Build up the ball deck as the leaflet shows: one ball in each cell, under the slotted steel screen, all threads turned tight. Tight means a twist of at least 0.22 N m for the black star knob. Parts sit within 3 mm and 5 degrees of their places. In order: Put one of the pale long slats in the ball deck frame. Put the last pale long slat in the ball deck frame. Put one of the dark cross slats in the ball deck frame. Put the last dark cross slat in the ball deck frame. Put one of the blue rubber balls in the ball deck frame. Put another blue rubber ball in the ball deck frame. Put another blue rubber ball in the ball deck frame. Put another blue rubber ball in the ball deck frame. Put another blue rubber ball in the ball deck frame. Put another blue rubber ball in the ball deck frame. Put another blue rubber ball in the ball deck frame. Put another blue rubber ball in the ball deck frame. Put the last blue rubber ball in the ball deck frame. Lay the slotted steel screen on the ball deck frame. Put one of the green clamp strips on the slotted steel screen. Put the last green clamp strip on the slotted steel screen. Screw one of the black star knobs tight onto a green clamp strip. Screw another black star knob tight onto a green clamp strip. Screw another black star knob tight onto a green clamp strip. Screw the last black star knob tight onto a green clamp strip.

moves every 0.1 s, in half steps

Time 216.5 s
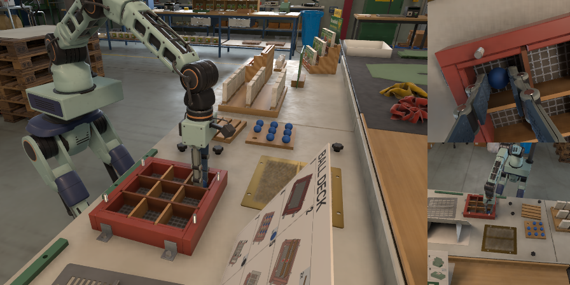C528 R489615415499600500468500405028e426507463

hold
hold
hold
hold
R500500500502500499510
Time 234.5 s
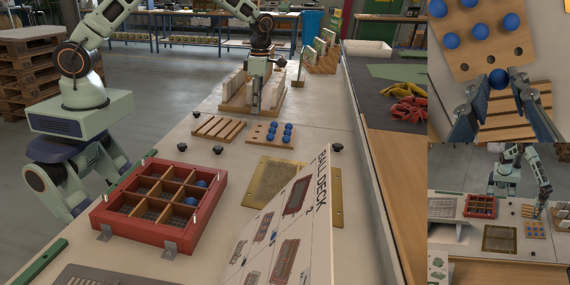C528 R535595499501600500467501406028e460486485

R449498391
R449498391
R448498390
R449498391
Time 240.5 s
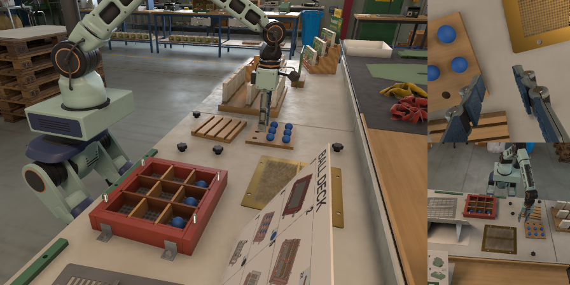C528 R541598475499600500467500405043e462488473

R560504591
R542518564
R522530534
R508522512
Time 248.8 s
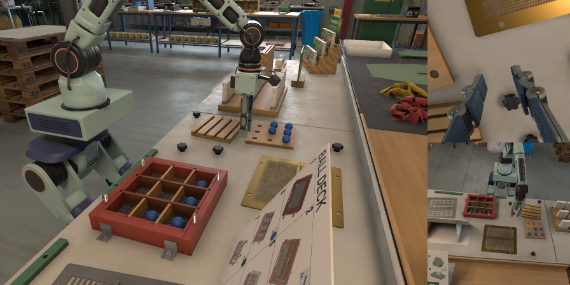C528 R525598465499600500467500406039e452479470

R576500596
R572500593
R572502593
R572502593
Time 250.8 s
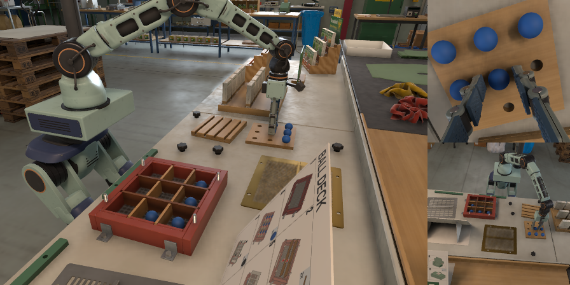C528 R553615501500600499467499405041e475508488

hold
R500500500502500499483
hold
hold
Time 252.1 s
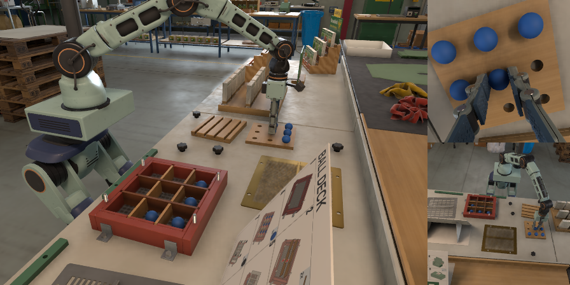C528 R553614501500600500467500405028e475508488

R499452498
R495428494
R485422483
R462434456e464438469
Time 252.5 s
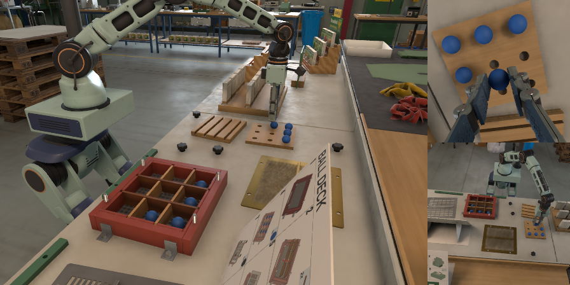C528 R551599498501600500468501405028e470500487

R442456431e453430457
R430480415e450434454
R422492409499500503500
R419498407
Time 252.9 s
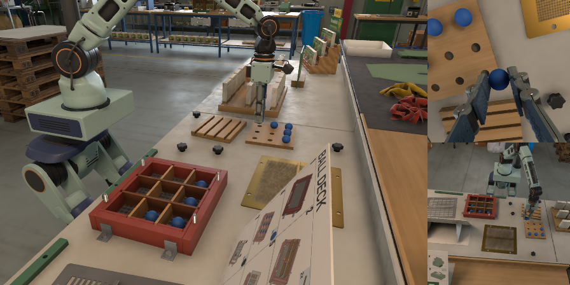C528 R535595480501600500467501405028e459485477

R419498407
R421498408
R421498406
R421498406
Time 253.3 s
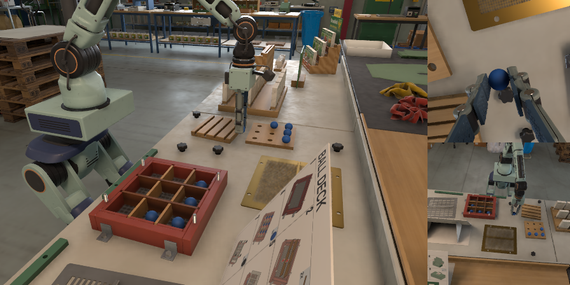C528 R517595459501600500467501406028e447475469

R421500408
R421500408
R422498409
R421498408
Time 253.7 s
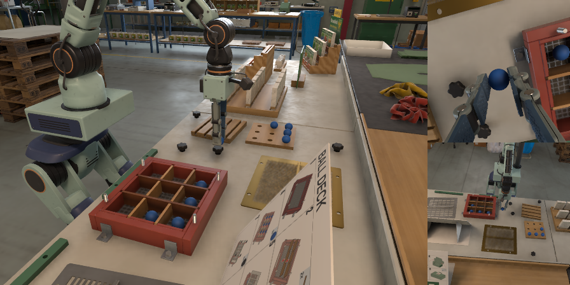C528 R499595439501600500467500406028e436470462

R421498408
R421498406
R421498408
R421498408
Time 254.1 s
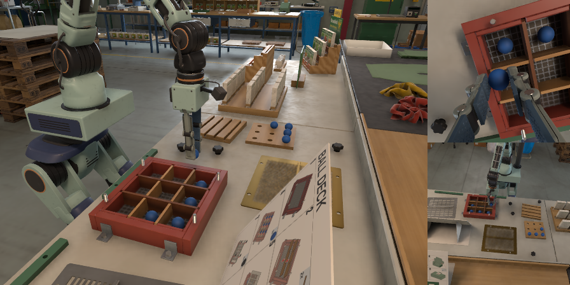C528 R482594419501600500467501406028e428467456

R421502408
R428514416
R440530432
R466548459
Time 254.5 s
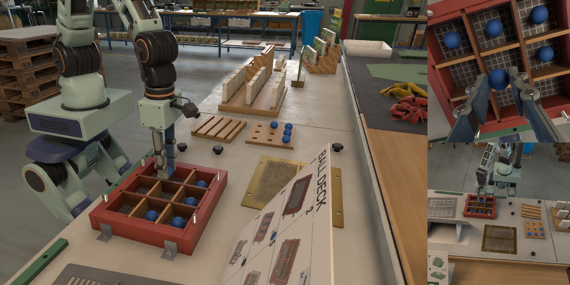C528 R467599402500600500467501406028e424468449

R486564485
R499566498
R501560502
R501546502
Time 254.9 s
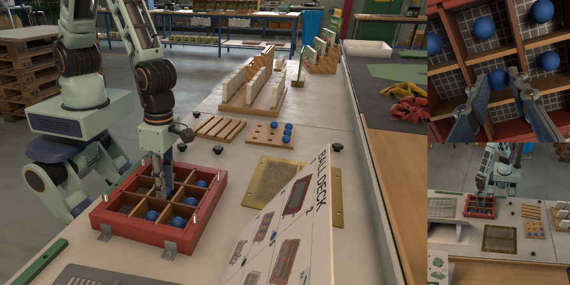C528 R466613402499600500467500406028e430473442

R501532502
R501514502
R500504500
hold
hold
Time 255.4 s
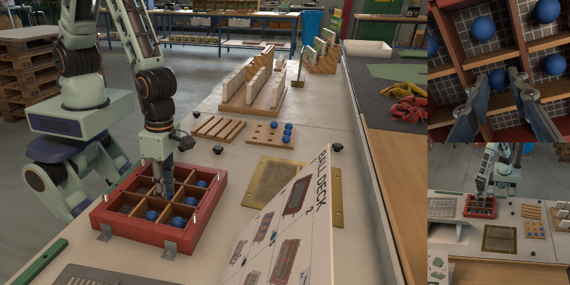C528 R467616402500600500467500406028e432475440

R500500500500500500510
R500500500500500500504
hold
hold
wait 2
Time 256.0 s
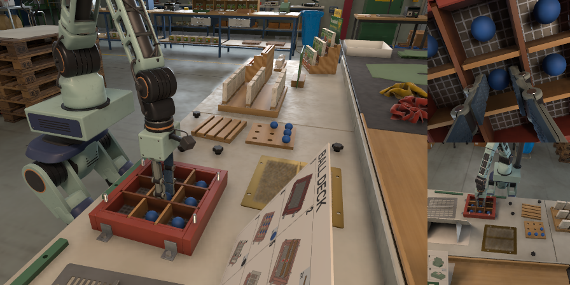C528 R467616402500600500467500406032e432475440

R500490500
R500476500
R500458500
R504444503
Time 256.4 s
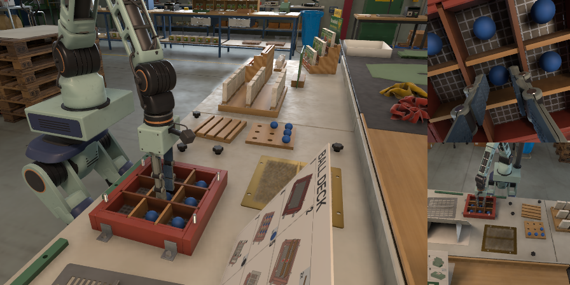C528 R467611402500600500467500406032e429473443

R515434517
R530434536
R552458566
R570486588500500500503
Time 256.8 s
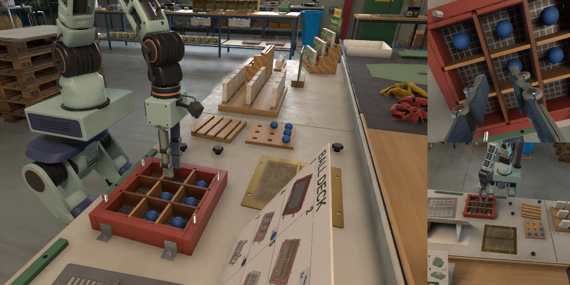C528 R473598410500600500467500406032e426467452

R579502599
R579502599
R579502601
R577502598
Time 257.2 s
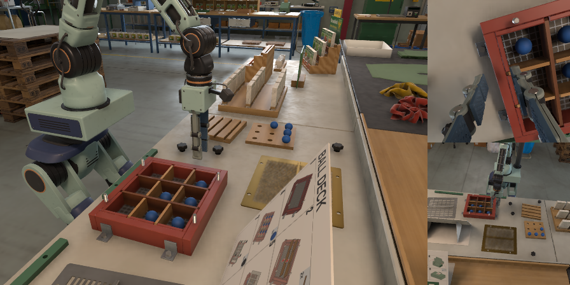C528 R491598431500600499467499406035e433469459

R577500598
R578500600
R578502600
R579502599502500499503
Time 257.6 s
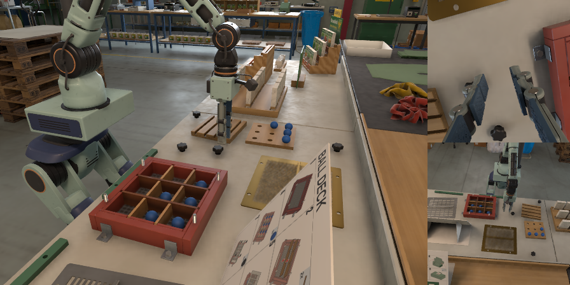C528 R508598453500600499467499406035e442472466

R576500596
R578500600502500499504
R578502600
R579502597
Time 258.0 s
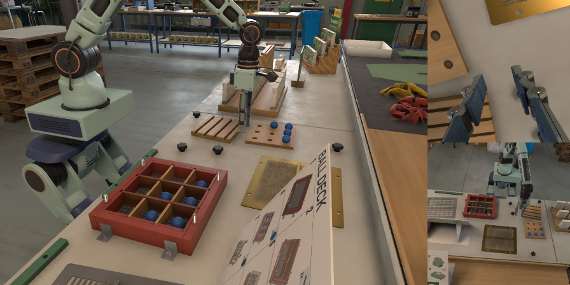C528 R525598474499600500467500406040e453479475

R579500597
R579500601
R578502600
R579502599501500497503
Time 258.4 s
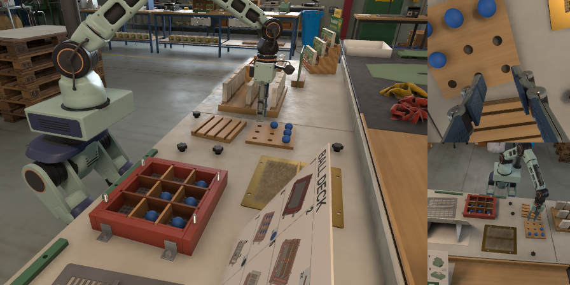C528 R542598496499600500467500406040e465491484

R573504591
R567506583
R547520557
R527530531
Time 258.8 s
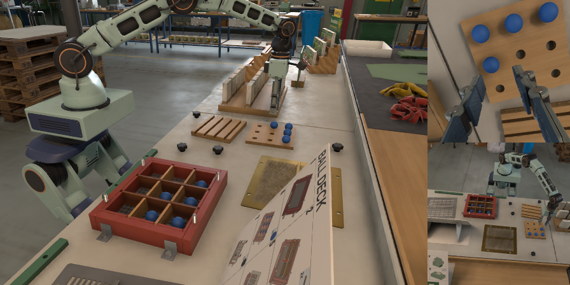C528 R556600513499600500467499406043e474508494

R511522512
hold
hold
hold
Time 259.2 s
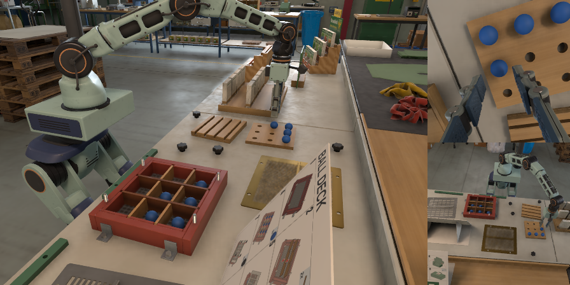C528 R557603515500600500467500406043e475511495

R502516499
R502530499
R499538498
R499538498
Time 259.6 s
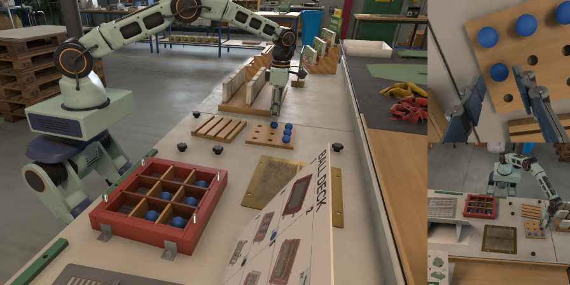C528 R557608514500600500467500406043e476513495

R500536500
R500530500
R500516500
hold
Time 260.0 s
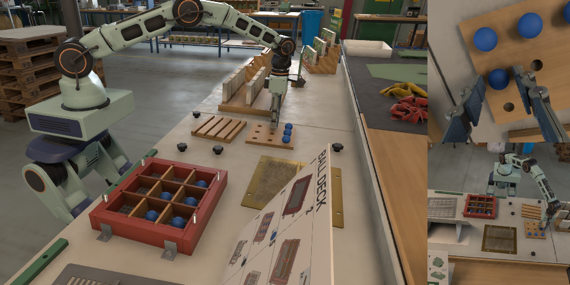C528 R558615514500600500467500406043e477516495

hold
R500500500500500500481
hold
hold
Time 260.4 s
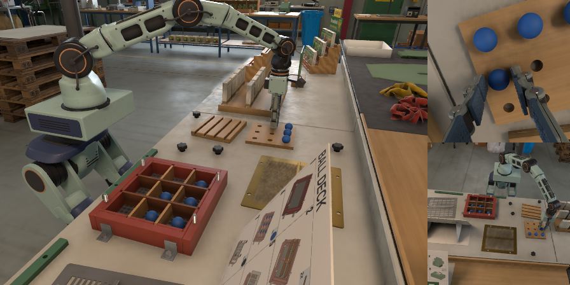C528 R558615514500600500467500406031e477516495

hold
hold
hold
R500478500500500500494
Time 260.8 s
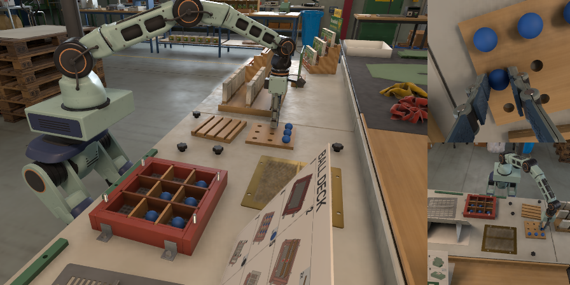C528 R557614514500600500467500406028e477516495

R499454498
R495430494
R486422485
R465434462
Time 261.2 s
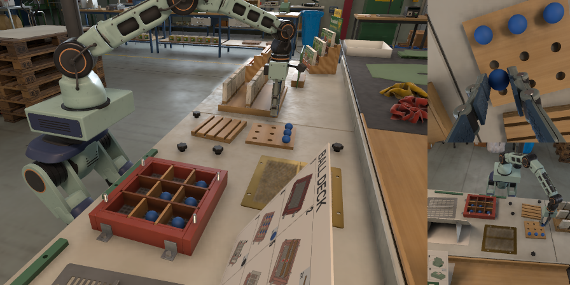C528 R555599512501600500467500406028e473507494

R445454436
R430478419
R423490411
R420498409
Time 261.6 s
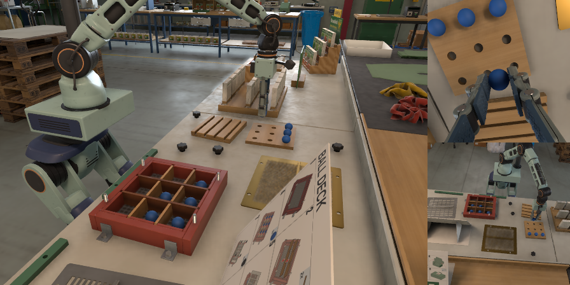C528 R540595494501600501467501406028e462489485

R421498410
R421498410
R420498409
R420498409
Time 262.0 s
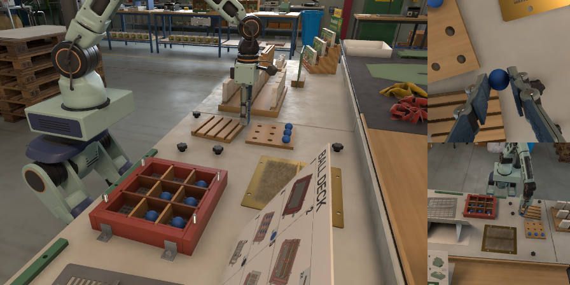C528 R522595474501600501467501406028e450477476

R423498411
R422498409
R423498411
R421498412
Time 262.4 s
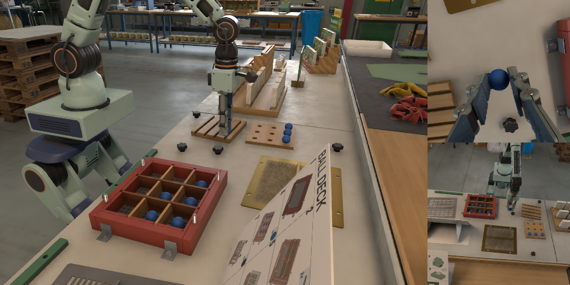C528 R505595455501600501467501406028e439470469

R421498410
R420498409
R423498411
R422498409
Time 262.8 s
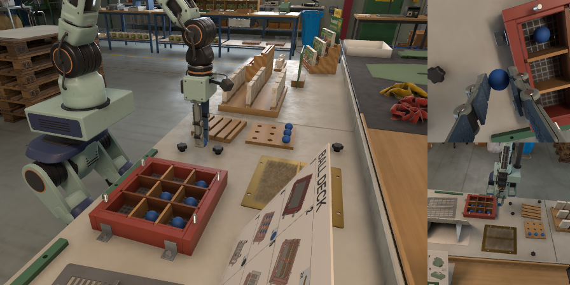C528 R487594435501600501467501406028e429466463

R424500413
R431516423
R445532436
R470552464
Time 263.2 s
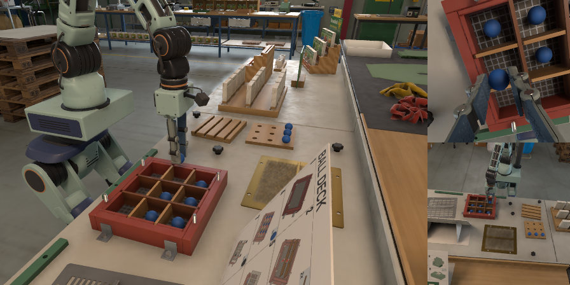C528 R474599420501600501467501406028e425465457

R489562488
R498564501498498501500
R501558502
R501544502
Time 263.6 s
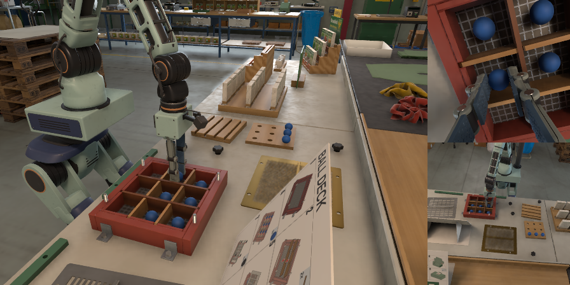C528 R473612419500600500468500405028e433471451

R501528502
R500514500
hold
hold
hold
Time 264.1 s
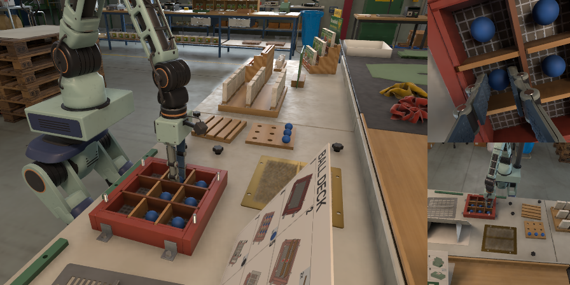C528 R473615419500600500468500405028e435472450

R500500500500500500510
R500500500500500500504
hold
hold
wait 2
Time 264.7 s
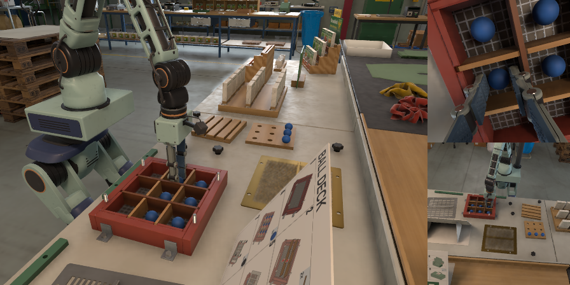C528 R473615419500600500468500405032e435472450

R500492500
R500480500
R500462500
R503448501
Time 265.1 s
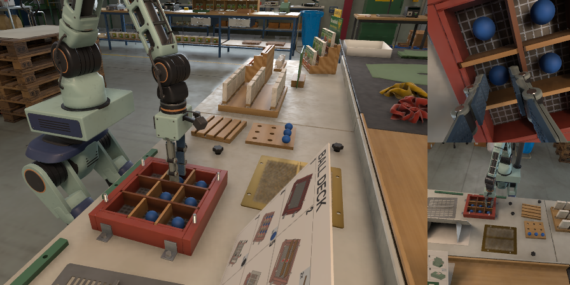C528 R473611419500600500468500405032e432470452

R513436509
R529432521
R558454542
R585484560501500502503
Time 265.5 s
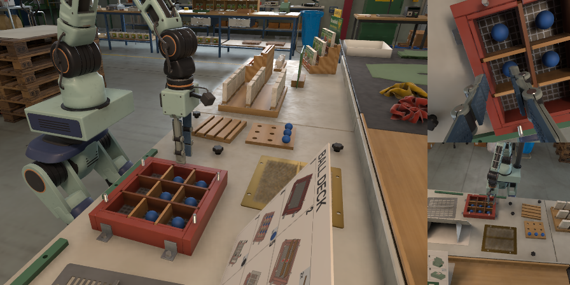C528 R480598425501600500468500405032e428466458

R596502570
R600504573500500500503
R597502572
R596502570
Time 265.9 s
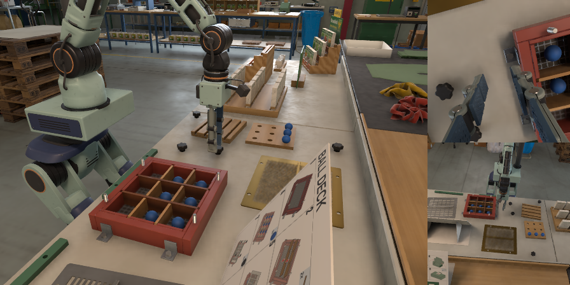C528 R501598440499600500468499405036e439471462

R596502570
R597502572501500497503
R597502572
R595502568
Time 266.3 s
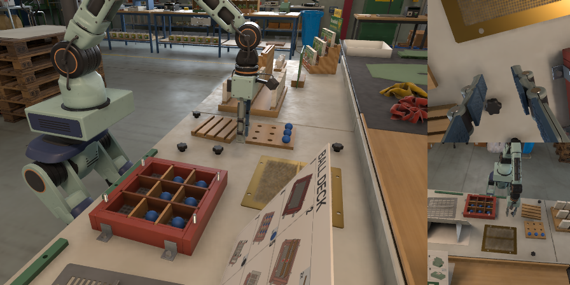C528 R522598455499600500467500405039e452479467

R599502571
R599502571
R599502571
R595502568499500498503
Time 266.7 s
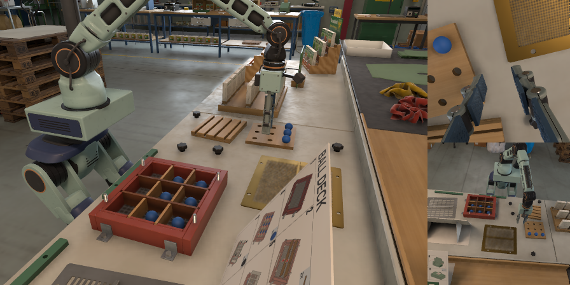C528 R544598470499600500468500405039e465492474

R592502565
R582506559
R556520539
R531530520
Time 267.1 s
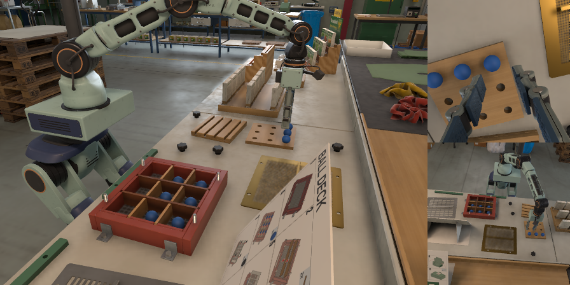C528 R561600482499600499468499405042e476510480

R513520507
R504506500
R502500499
R502500499502502499500
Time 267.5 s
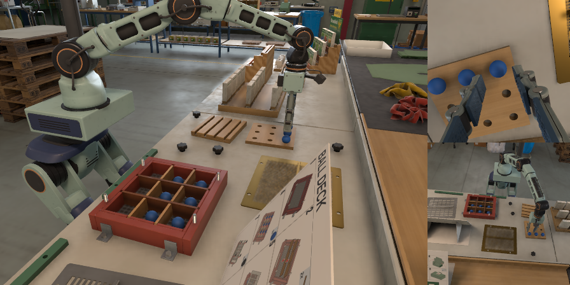C528 R562603483500600499468499405042e477513481

R500500500
R499502498
R500514500
R501530502
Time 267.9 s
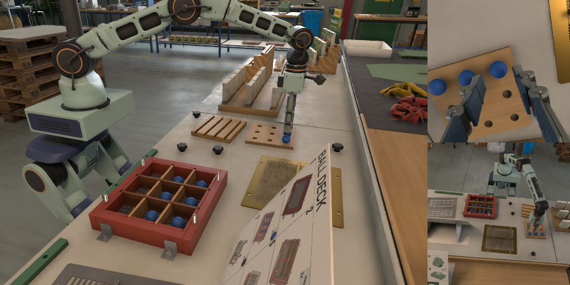C528 R562604483500600500467500406042e477513480

R499538503
R499538503
R500534500
R500532500
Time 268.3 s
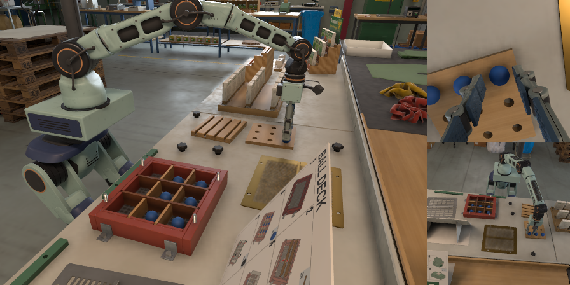C528 R562612484500600500467500406042e479516481

R499520498
hold
R500498500
R501498502500500500482
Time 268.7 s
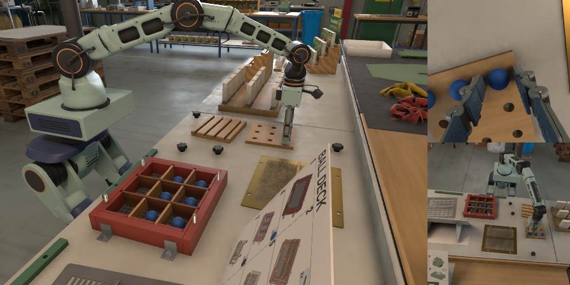C528 R562615483500600500467500406042e479517481

hold
R500500500
hold
hold
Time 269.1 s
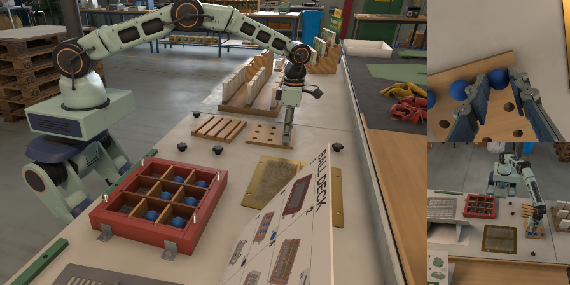C528 R562615484500600500467500406028e479517481

hold
R500500500500500500494
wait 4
R500478500
R499452498
R493426495
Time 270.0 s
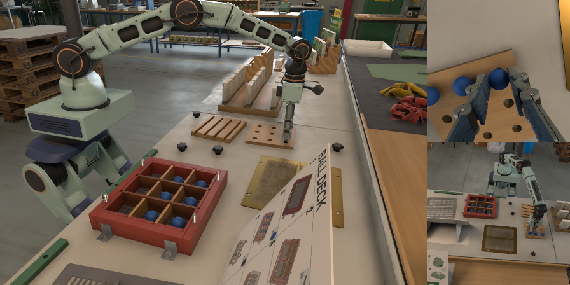C528 R562610484500600500467500406028e478515481

R478420489
R447436471
R418458454
R401478443
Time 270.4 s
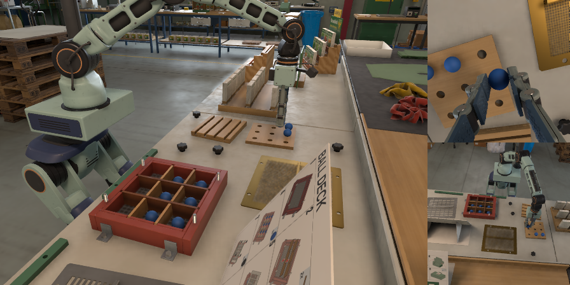C528 R552596478501600500467500406028e469497478

R393490440
R389498440499498503500
R391500441
R389500437
